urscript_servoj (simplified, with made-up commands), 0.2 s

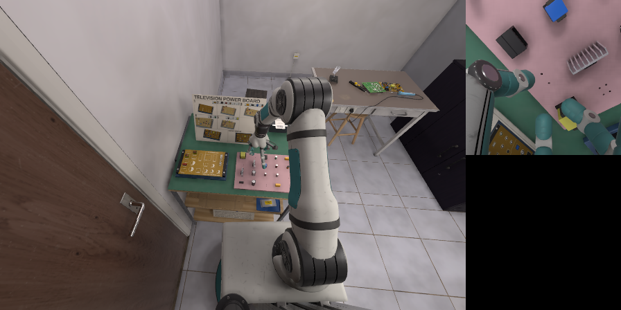R joints -4 47 97 0 35 -81, 617 38 81, 1 0 -100, 9 100 0, 38, tips 0 -27 146, 113 -37 129, 16 22 146, -15 22 146, -113 -37 129. Torso joints 761. Base. Camera 16 186 897, 58 -1 -82, -2 -100 0
servoj([-0.0650, 0.8249, 1.6904, 0.0079, 0.6173, -1.4184])
rq_move(194)
set_thumb([0.000, -0.027, 0.146])
set_index([0.113, -0.037, 0.129])
set_middle([0.016, 0.022, 0.146])
set_ring([-0.015, 0.022, 0.146])
set_little([-0.113, -0.037, 0.129])
set_torso([0.761])
set_base([0.000, 0.000, 0.0000])

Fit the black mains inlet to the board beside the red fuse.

servoj([0.0029, 0.8355, 1.6923, 0.0003, 0.6049, -1.4792])
set_little([-0.113, -0.036, 0.129])
set_base([0.000, 0.000, 0.0002])
